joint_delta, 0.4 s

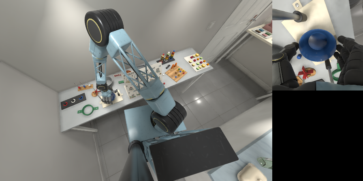R joints -31 52 16 118 -48 17 -73, 448 380 59, -1 -1 -100, -95 33 0, 119, tips 0 -72 176, 30 70 178, 0 70 178, -30 70 178. Torso joints 703. Base. Camera 2 190 984, 44 -10 -89, -22 -97 0

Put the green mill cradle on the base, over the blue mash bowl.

R511479537496517539481518t500490500i500511500m500510500r500511500 B500500500
